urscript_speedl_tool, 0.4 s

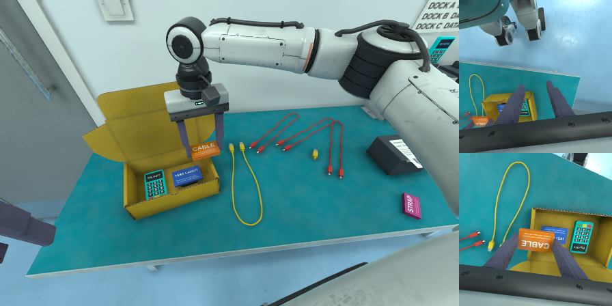R -68 358 363, 1 100 0, -95 0 -32, 74. L -269 253 83, 11 99 10, -93 14 -34, 50. Base. Head -20 46. Camera 485, 0 72 69, 100 0 0

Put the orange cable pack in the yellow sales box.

speedl(in_tool([-0.021, 0.128, 0.094, 0.00, -0.01, -0.07]), a=5) # right
rq_move(135) # right
speedl(in_tool([0.000, 0.000, 0.000, 0.00, 0.00, 0.00]), a=5) # left
rq_move(156) # left
set_base([0.000, 0.000, 0.000])
set_head([0.00, 0.00])
